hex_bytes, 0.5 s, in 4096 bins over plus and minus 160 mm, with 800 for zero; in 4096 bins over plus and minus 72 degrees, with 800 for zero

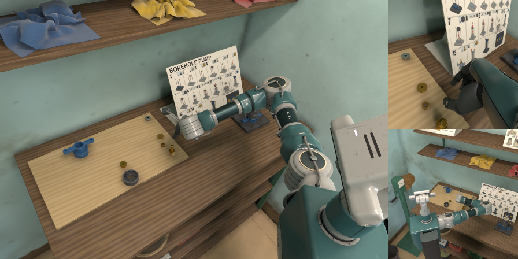R 20 801 734, -35 93 14, 35 -1 94, 15, tips 15 25 125, 15 68 125, 6 44 74, -10 40 66, -21 39 60. Base. Camera 886, 8 72 69, 99 -12 0

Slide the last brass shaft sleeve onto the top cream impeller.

8F36AF93082B7D7798D75800800800800800800800800800800800800800800800800800800
